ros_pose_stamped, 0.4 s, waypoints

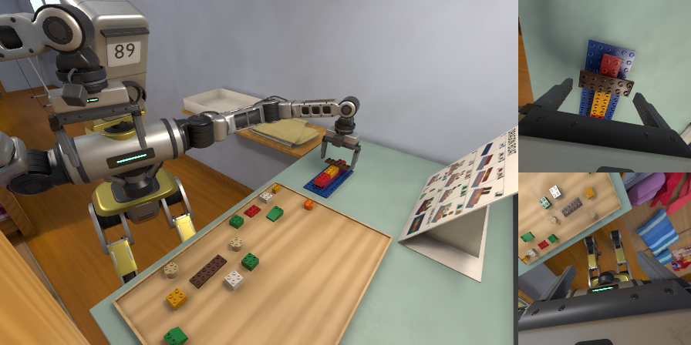R 271 -45 319, 0 0 -100, 0 -100 0, 110. L 278 664 69, 0 0 -100, 97 26 0, 110. Base. Camera 793 -50 563, -69 47 -56, 56 83 1
right_pose: {position: {x: 0.2706, y: -0.0447, z: 0.3193}, orientation: {x: 1.000, y: 0.000, z: 0.000, w: 0.000}}
right_gripper: {position: 0.1100}
left_pose: {position: {x: 0.2776, y: 0.6639, z: 0.0687}, orientation: {x: 0.608, y: 0.794, z: 0.001, w: 0.001}}
left_gripper: {position: 0.1097}
base: {forward: 0.0000, left: 0.0000, turn_left: 0.000}

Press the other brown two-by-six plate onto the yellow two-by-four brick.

right_pose: {position: {x: 0.2706, y: -0.0448, z: 0.3190}, orientation: {x: 1.000, y: 0.000, z: 0.000, w: 0.000}}
left_pose: {position: {x: 0.3088, y: 0.5188, z: 0.0822}, orientation: {x: 0.732, y: 0.682, z: -0.002, w: 0.001}}
left_gripper: {position: 0.1100}
base: {forward: -0.0002, left: -0.0001, turn_left: 0.000}
